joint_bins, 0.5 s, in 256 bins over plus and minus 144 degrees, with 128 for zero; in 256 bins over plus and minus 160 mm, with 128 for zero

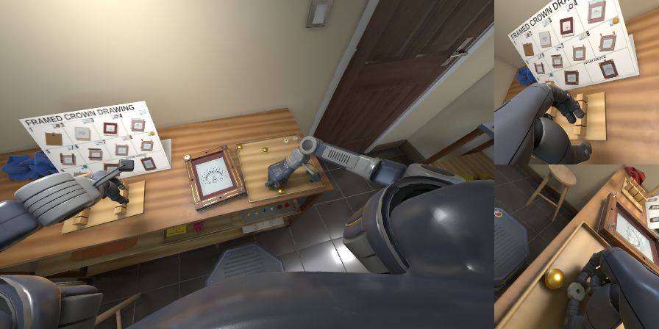R joints 68 63 -111 84 104 -61 -88, 384 -214 799, 0 0 -100, -11 99 0, 11, tips 17 28 106, 18 65 107, 6 43 71, -9 40 63, -21 39 57. L joints 83 95 -102 134 47 -76 91, 373 310 1001, 0 0 -100, -87 -50 0, 35, tips 15 -22 124, 24 -71 125, 7 -72 125, -10 -40 66, -21 -39 60. Torso joints 620. Base. Head -13 57. Camera 100 -15 1467, 53 -12 -84, -22 -97 0

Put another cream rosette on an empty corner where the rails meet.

128 129 129 130 128 127 130 20 128 128 128 128 128 128 128 128 125 127 128 125 128 128 126 128 128 128 128 128 128 128 93 128 128 128 128 128 128 128 128 128 128 128 128 128 128 128 128 128 128 128 128 128
